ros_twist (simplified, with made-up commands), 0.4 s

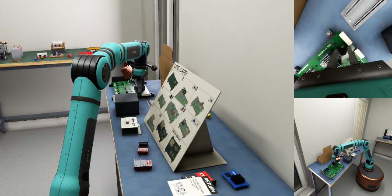R 258 827 908, -2 1 -100, -26 -97 0, 29. Base. Camera 399 -696 1422, -7 94 -35, 100 6 -2

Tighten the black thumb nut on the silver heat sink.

twist: {linear: {x: 0.001, y: 0.000, z: 0.000}, angular: {x: 0.00, y: 0.00, z: 2.05}}
gripper: {position: 0.029}
cmd_vel: {linear: {x: 0.000, y: 0.000}, angular: {z: 0.000}}
